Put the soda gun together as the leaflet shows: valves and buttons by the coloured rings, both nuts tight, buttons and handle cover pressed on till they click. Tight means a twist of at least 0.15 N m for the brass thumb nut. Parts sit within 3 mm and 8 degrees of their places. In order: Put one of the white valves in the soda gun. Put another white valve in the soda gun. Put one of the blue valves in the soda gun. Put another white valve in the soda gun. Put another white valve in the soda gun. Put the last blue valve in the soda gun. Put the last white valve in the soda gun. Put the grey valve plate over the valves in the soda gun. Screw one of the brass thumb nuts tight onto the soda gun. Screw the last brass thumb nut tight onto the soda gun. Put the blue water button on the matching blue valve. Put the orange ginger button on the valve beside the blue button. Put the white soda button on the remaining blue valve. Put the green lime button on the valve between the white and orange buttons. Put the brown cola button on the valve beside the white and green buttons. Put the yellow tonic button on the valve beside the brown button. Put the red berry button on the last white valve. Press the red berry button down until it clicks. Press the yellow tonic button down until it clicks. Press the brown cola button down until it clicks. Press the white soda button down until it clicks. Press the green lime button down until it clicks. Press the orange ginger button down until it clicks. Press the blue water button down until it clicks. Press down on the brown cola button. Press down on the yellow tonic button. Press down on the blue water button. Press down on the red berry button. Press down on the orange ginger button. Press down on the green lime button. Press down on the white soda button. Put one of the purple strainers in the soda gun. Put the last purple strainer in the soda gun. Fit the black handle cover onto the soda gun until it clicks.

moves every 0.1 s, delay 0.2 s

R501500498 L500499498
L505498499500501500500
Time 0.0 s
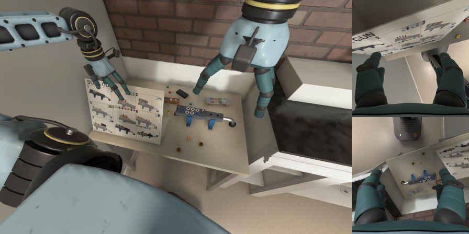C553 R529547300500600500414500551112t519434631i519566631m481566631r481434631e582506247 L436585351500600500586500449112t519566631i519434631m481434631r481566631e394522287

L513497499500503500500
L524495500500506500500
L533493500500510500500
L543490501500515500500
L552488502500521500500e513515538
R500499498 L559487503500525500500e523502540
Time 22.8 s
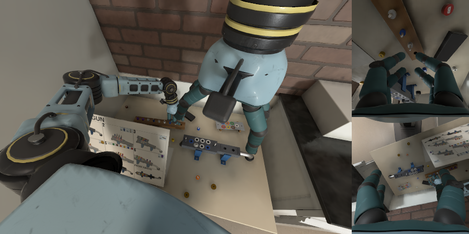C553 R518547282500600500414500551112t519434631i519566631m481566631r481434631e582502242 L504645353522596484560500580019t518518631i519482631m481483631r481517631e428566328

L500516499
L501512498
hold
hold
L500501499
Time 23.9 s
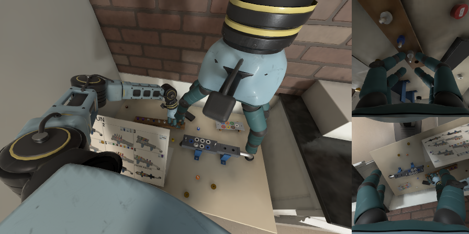C553 R518547282500600500414500551112t519434631i519566631m481566631r481434631e582502242 L504653353522596484559500580016t518516631i519483631m481484631r481516631e430570329

Lt500495500i500506500m500506500r500494500
Lt500499500i500506500
Li500501499m500505500r500494500
Lt500497499i500504498m500502499r500498499
Lt500493497i500509497m500506497r500494497
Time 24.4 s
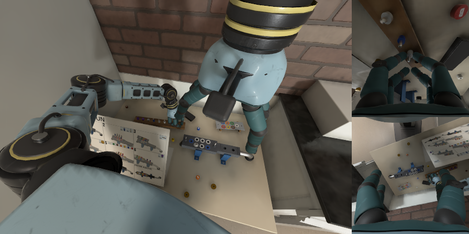C553 R518547282500600500414500551112t519434631i519566631m481566631r481434631e582502243 L504653353522596484559500580010t518512632i519486632m481491631r481509631e430570329

Lt500492497i500511496m500507496r500493496
hold
hold
L500494499
L501486499
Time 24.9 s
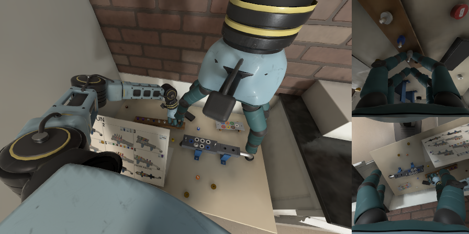C553 R518547282500600500414500551112t519434631i519566631m481566631r481434631e582502242 L504653353522596484559500580007t518510631i519486631m481494630r481506630e430570329

L502474497
L504464493500501500500
L511458482500503500500
L520456470500506500500
L530458457500508500500e508485506
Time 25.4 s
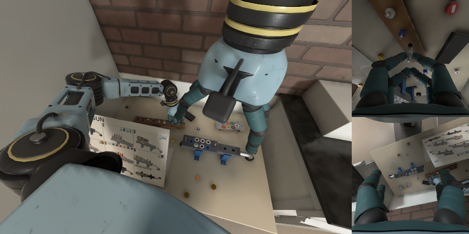C553 R518547282500600500414500551112t519434631i519566631m481566631r481434631e582502242 L505646352522596484560500580007t518510631i519487631m481494630r481506630e428567328

L537462448500510500500e516488508
L541466441499511500500
L542470439499512500500
L541475438499511500500
L540480441500510500500
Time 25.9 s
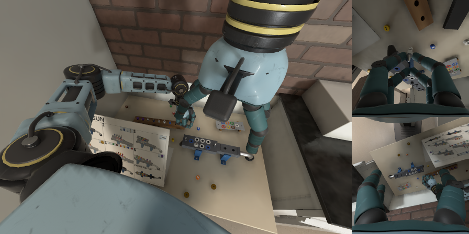C553 R518546282500600500414500551112t519434631i519566631m481566631r481434631e582502242 L517630335520596482568499573007t518510631i519487631m481494630r481506630e431562330

L536486447500508500500
L532490454500507500500
L525494463499505500500
L519496472
L511498482
